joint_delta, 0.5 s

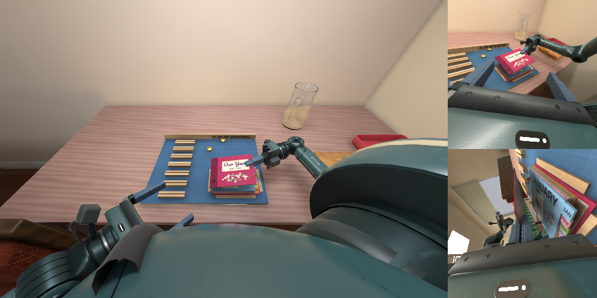R joints -2 38 7 82 -62 93 -3, 380 -284 866, 12 98 -17, -4 -16 -99, 2. L joints 18 55 -56 142 -136 19 1, 295 3 983, 32 -93 -20, -95 -33 1, 110. Torso joints 404. Base. Head -27 46. Camera 101 -36 1332, 62 -31 -72, -45 -89 0

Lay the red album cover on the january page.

R504494488466499509485498 B500500500 E501500
